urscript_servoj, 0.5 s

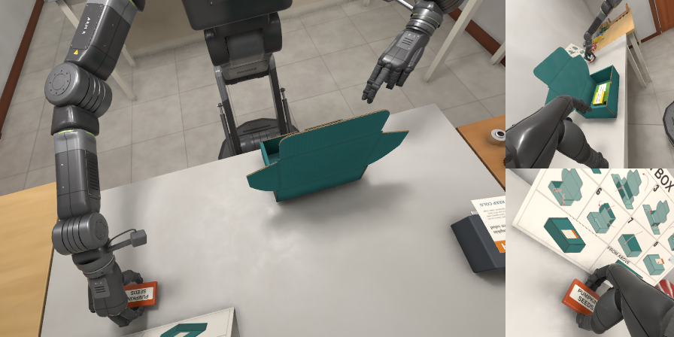R joints 67 35 -74 37 72 -39 7, 671 -401 828, 0 0 -100, 100 -7 0, 47, tips 15 13 125, 24 75 125, 7 74 126, -10 41 59, -21 41 53. L joints 5 103 -33 126 135 -20 -64, 323 299 947, 11 -15 -98, -57 80 -19, 92, tips 15 8 124, 23 -97 127, 6 -101 125, -10 -40 66, -21 -39 60. Torso joints 333. Base. Camera 763 -57 1467, -49 -1 -87, 20 97 -12
servoj([1.1674, 0.6068, -1.2916, 0.6399, 1.2582, -0.6749, 0.1291]) # right
rq_move(130) # right
set_thumb([0.015, 0.013, 0.125]) # right
set_index([0.024, 0.075, 0.125]) # right
set_middle([0.007, 0.074, 0.126]) # right
set_ring([-0.010, 0.041, 0.059]) # right
set_little([-0.021, 0.041, 0.053]) # right
servoj([0.0793, 1.8057, -0.5805, 2.1999, 2.3538, -0.3422, -1.1208]) # left
rq_move(12) # left
set_thumb([0.015, 0.008, 0.124]) # left
set_index([0.023, -0.097, 0.127]) # left
set_middle([0.006, -0.101, 0.125]) # left
set_ring([-0.010, -0.040, 0.066]) # left
set_little([-0.021, -0.039, 0.060]) # left
set_torso([0.333])
set_base([0.000, 0.000, 0.0000])

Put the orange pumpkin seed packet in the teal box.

servoj([1.2148, 0.8492, -1.3969, 1.2509, 1.0025, -0.8334, 0.6296]) # right
rq_move(170) # right
set_thumb([0.016, 0.025, 0.123]) # right
set_index([0.023, 0.068, 0.124]) # right
set_middle([0.007, 0.068, 0.124]) # right
set_ring([-0.010, 0.042, 0.056]) # right
set_little([-0.021, 0.042, 0.051]) # right
rq_move(110) # left
set_thumb([0.015, -0.012, 0.125]) # left
set_index([0.023, -0.078, 0.126]) # left
set_middle([0.006, -0.078, 0.125]) # left
set_little([-0.021, -0.038, 0.061]) # left
